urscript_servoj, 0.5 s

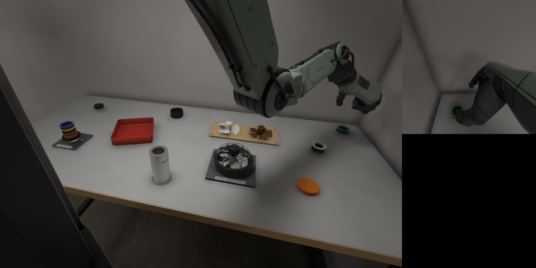R joints 6 31 69 -31 -62 90, 825 -157 1001, 55 10 -83, 18 -98 0, 48, tips 19 10 149, 20 102 150, 8 53 89, -13 48 79. Torso joints 773. Base. Camera -69 -213 1312, 62 57 -54, 69 -73 1
servoj([0.1068, 0.5420, 1.2016, -0.5371, -1.0757, 1.5780])
rq_move(150)
set_thumb([0.019, 0.010, 0.149])
set_index([0.020, 0.102, 0.150])
set_middle([0.008, 0.053, 0.089])
set_ring([-0.013, 0.048, 0.079])
set_torso([0.773])
set_base([0.000, 0.000, 0.0000])

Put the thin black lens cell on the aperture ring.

servoj([0.1061, 0.5434, 1.2006, -0.5376, -1.0751, 1.5790])
rq_move(151)
set_thumb([0.020, 0.011, 0.149])
set_index([0.020, 0.101, 0.150])
set_middle([0.008, 0.052, 0.089])
set_torso([0.718])
set_base([0.000, 0.000, 0.0005])
